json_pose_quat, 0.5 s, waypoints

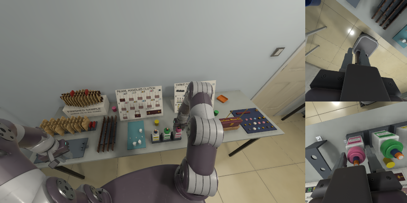R 404 -323 130, 0 0 -100, 13 99 0, 57. L 305 363 300, 0 0 -100, 31 -95 0, 22. Base. Camera 19 -19 912, 67 -17 -72, -24 -97 0
{"right": {"position": [0.404, -0.323, 0.130], "rotation": [0.001, 0.064, 0.998, -0.001], "gripper": 0.057}, "left": {"position": [0.305, 0.363, 0.300], "rotation": [0.002, 0.988, 0.156, -0.001], "gripper": 0.022}, "base": [0.000, 0.000, 0.000]}

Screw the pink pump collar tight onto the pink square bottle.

{"right": {"position": [0.404, -0.323, 0.128], "rotation": [0.004, -0.043, 0.999, -0.002], "gripper": 0.056}, "left": {"position": [0.305, 0.362, 0.300], "rotation": [0.001, 0.988, 0.156, -0.002]}}
